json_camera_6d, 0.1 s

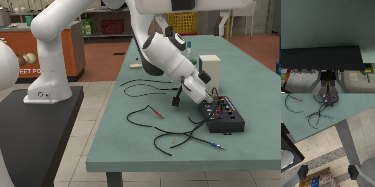R 94 -117 486, 14 88 45, 89 8 -44, 80. L 233 14 915, 73 67 11, 19 -35 92, 7. Camera 407, -4 -93 -36
{"right": {"position": [0.094, -0.117, 0.486], "rotation": [0.422, -0.462, 0.780, 0.895, 0.076, -0.440], "gripper": 0.080}, "left": {"position": [0.233, 0.014, 0.915], "rotation": [-0.653, 0.653, 0.384, 0.189, -0.351, 0.917], "gripper": 0.007}}

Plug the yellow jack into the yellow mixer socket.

{"right": {"position": [0.094, -0.117, 0.487], "rotation": [0.423, -0.462, 0.780, 0.895, 0.076, -0.440], "gripper": 0.080}, "left": {"position": [0.232, 0.013, 0.915], "rotation": [-0.656, 0.651, 0.383, 0.189, -0.350, 0.918], "gripper": 0.000}}
